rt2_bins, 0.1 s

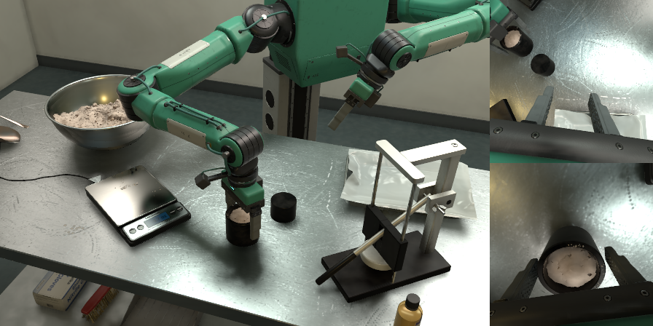R 528 -522 945, 0 0 -100, -100 -9 0, 93. L 472 -241 1106, -18 -50 -85, -65 71 -27, 50. Camera 1347 -920 1758, -73 36 -58, 45 89 -1

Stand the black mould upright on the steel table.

0 128 128 128 128 128 128 22 128 128 128 128 128 128 138
